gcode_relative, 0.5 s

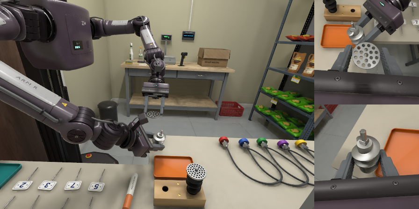R 554 -267 864, 62 61 -50, 57 -78 -25, 45. L 523 -191 950, 5 -75 -66, -100 -7 0, 53. Camera 597 -713 1220, -11 91 -41, 99 14 5

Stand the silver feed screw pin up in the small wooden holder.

T1 G91 G1 X-24.6 Y11.4 Z6.8 A-7.6 B-12.3 C6.6 S34.7
T2 G91 G1 X1.4 Y-8.0 Z0.0 A0.0 B0.0 C0.0 S43.0
